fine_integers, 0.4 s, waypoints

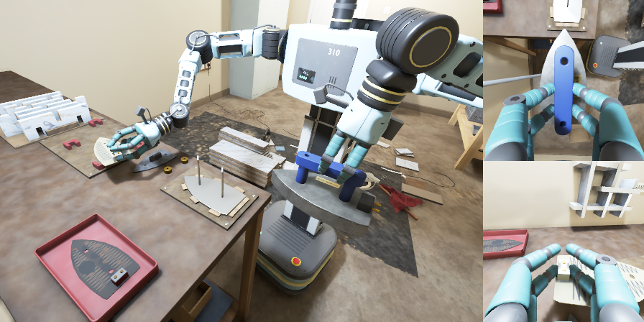R 686 -292 103, 96 -6 -26, -4 -100 8, 6, tips 19 -11 131, 19 11 131, -19 14 132, -19 -14 132. L 478 256 242, 4 -17 -98, -98 -20 0, 18, tips 19 18 130, 19 -17 130, -19 -17 130, -19 17 130. Base. Camera 863 371 491, -61 -56 -57, -70 71 5
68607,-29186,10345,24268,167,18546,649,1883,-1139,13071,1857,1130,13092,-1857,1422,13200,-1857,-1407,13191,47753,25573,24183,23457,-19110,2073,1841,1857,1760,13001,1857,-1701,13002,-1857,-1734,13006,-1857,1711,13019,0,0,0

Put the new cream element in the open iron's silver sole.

68652,-29398,10261,24283,150,18548,649,1883,-1210,13075,1857,1175,13106,-1857,-1331,11748,-1857,1143,11942,47816,25392,24294,23469,-19122,2047,335,1861,-1569,11172,1857,3147,8329,-1857,3166,8006,-1857,-3189,8419,-845,2551,-145
